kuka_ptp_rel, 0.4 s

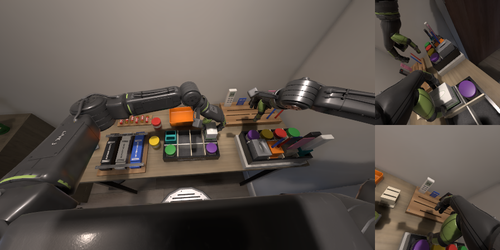R joints 115 76 -123 130 52 -68 78, 427 -319 201, 0 0 -100, 97 -25 0, 57, tips 15 11 125, 24 83 126, 6 83 126, -10 40 66, -22 39 59. L joints 73 10 -86 91 80 -55 -13, 398 -136 136, 1 1 -100, 2 100 1, 44, tips 14 -16 124, 24 -75 125, 6 -75 125, -10 -42 59, -22 -41 53. Torso joints 462. Base. Head -3 56. Camera 94 -7 619, 56 -3 -83, -6 -100 0

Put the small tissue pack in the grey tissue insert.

R: GRIP(57.0)
L: PTP_REL {A1 -1.73, A2 -0.20, A3 -0.80, A4 -1.09, A5 -1.16, A6 1.23, A7 -0.97}
L: GRIP(29.1)
L: SET_thumb({thumb_x 0.9, thumb_y -0.9, thumb_z 0.7})
